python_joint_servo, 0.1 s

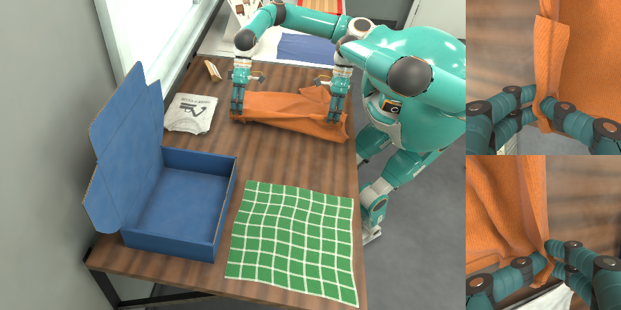R joints 110 77 -67 94 101 -67 -9, 626 -193 68, 28 37 -88, 54 70 47, 0, tips 0 -5 141, 12 9 145, -12 9 145. L joints 149 33 -88 117 -74 93 -17, 366 -4 78, 23 28 -93, -58 -73 -37, 0, tips 0 5 141, 12 -10 145, -12 -9 145. Torso joints 314. Base. Camera 1075 646 825, -32 -62 -72, -89 45 1
right.servo_j([1.924, 1.339, -1.165, 1.644, 1.765, -1.165, -0.159])
right.gripper.move(0.000)
right.move_thumb(0.000, -0.005, 0.141)
right.move_index(0.012, 0.009, 0.145)
right.move_middle(-0.012, 0.009, 0.145)
left.servo_j([2.595, 0.579, -1.539, 2.038, -1.287, 1.622, -0.304])
left.gripper.move(0.000)
left.move_thumb(0.000, 0.005, 0.141)
left.move_index(0.012, -0.010, 0.145)
left.move_middle(-0.012, -0.009, 0.145)
torso.move(0.314)
base.move(0.000, 0.000, 0.000)

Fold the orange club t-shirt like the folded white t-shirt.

right.servo_j([1.990, 1.261, -1.190, 1.558, 1.752, -1.283, -0.148])
right.move_thumb(0.000, 0.018, 0.126)
right.move_index(0.012, -0.013, 0.134)
right.move_middle(-0.012, -0.013, 0.134)
left.servo_j([2.563, 0.682, -1.509, 2.059, -1.275, 1.598, -0.375])
left.move_thumb(0.000, -0.017, 0.127)
left.move_index(0.012, 0.012, 0.133)
left.move_middle(-0.012, 0.012, 0.134)
